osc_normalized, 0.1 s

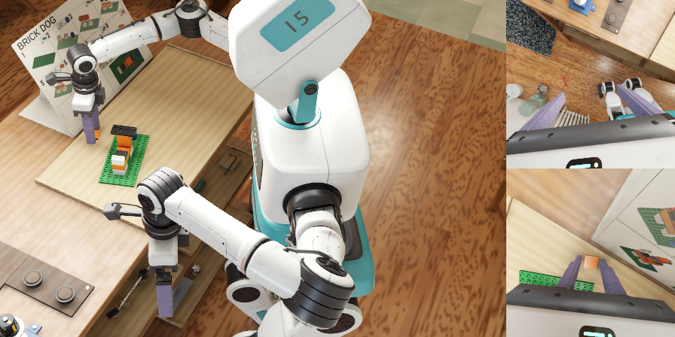R 551 -364 22, 0 0 -100, -13 -99 0, 46. L 337 283 268, 0 0 -100, 0 -100 0, 128. Base. Camera 300 973 1338, -10 -67 -74, -99 8 7

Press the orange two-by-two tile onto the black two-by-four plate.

[0.000, 0.000, 0.000, 0.000, 0.000, 0.000, 0.91, 0.000, 0.000, 0.000, 0.000, 0.000, 0.000, -1.00, 0.000, 0.000, 0.000]
